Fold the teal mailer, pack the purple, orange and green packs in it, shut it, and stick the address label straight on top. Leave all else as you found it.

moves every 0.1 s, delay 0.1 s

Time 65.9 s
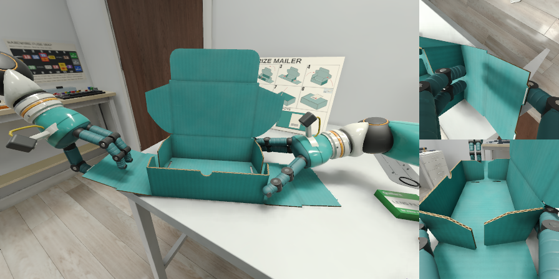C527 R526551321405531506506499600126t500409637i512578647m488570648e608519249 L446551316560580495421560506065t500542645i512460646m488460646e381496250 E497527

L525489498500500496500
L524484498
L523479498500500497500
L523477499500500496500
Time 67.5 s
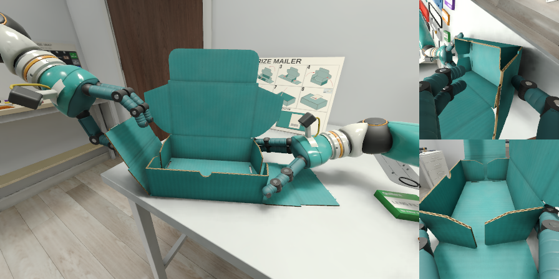C527 R526551321405531506506499600126t500409637i512577647m488570648e608519249 L459529315575566495434575506063t500540645i512460646m488460646e382494252 E497527

Ri500496502 L451506505499500495500t500501500e491500489
R500500500t500502501i500498501 L455506505499500494500e494500493
L466505504500500496500
L479504502500500498500t500501500
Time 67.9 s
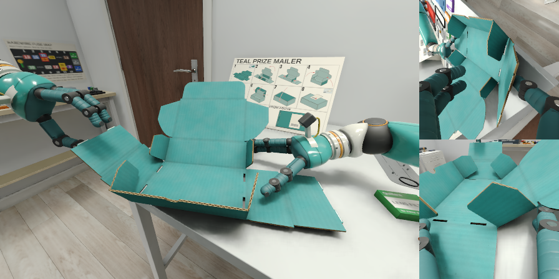C527 R526551321405531506506499600126t500412639i512574648m488570648e608519249 L439531317580560494440580504063t500540645i512460646m488460646e378494248 E497527

L490502501500500499500
hold
hold
hold
hold
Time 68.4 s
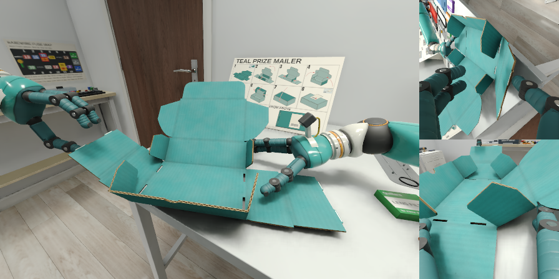C527 R526551321405531506506499600126t500412639i512574648m488570648e608519249 L435532317581559494441581505064t500541645i512460646m488460646e377494247 E497527

L500500500
L500499500
hold
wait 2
L496493499t500492500i500508500m500508500
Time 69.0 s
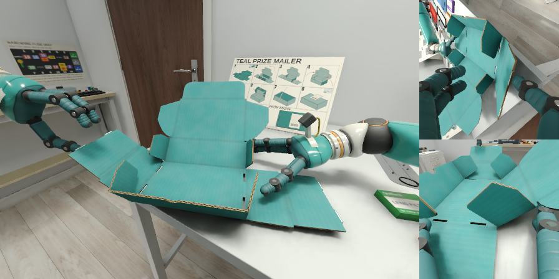C527 R526551321405531506506499600126t500412639i512574648m488570648e608519249 L435531317581559494441581505064t500541645i512460646m488460646e377494247 E497527

L493485498t500488500i500512500m500512500
L495480495499498501500t500488500i500512500m500512500
L500482490497494502500t500496500i500503500m500503500
L512489484493487503500t500486496i500511498m500511498
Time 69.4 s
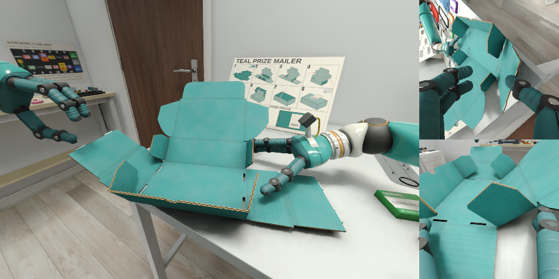C527 R526551321405531506506499600126t500412639i512574648m488570648e608519249 L433525316580560495440580502042t500530646i512471647m488471646e375492246 E497527

L524498478490480505500t500496500i500503500m500502500
L533502473488475506500t500488497i500510498m500510498e480480472
L537502470486472506500t500505502i500498501m500498501e484472478
L536501471487473506500m500498501e490470487
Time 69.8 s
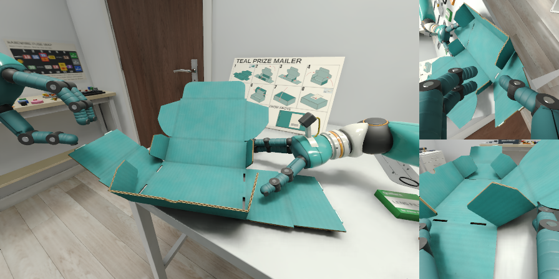C527 R526551321405531506506499600126t500412639i512574648m488570648e608519249 L444524306574566510438573471026t500520644i512478645m488478645e367485235 E497527

L533500474488476506500e496473496
L530505476488477505500
L529509480489477505500
L528514482488477505500
